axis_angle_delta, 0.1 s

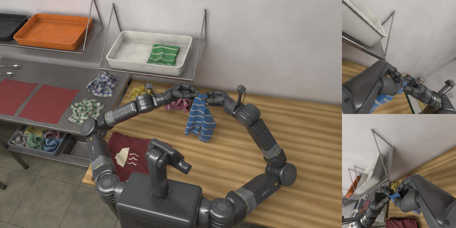R 514 -75 356, 0 99 -17, 94 -6 -34, 11, tips 15 36 123, 21 62 125, 4 63 125, -12 64 122, -28 65 109. L 517 -33 363, -10 -99 -3, -100 10 0, 0, tips 17 -44 122, 21 -57 126, 4 -55 124, -13 -51 122, -28 -53 109. Base. Camera -301 -256 1293, 58 25 -78, 27 -96 -10

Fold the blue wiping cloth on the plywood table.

right position: 0.0 0.0 0.0; gripper: 0.8; thumb: 0.0 -0.1 0.0; index: 0.0 -0.2 0.0; middle: 0.0 -0.2 0.0; ring: 0.0 -0.3 0.0; little: 0.0 -0.3 0.0
left position: 0.0 0.0 0.0; thumb: 0.1 -1.4 -0.6; index: -0.1 1.3 -0.5; middle: 0.0 0.3 -0.2; ring: 0.0 -0.1 0.0; little: 0.0 0.0 0.0
base: 0.0 0.0 0.0
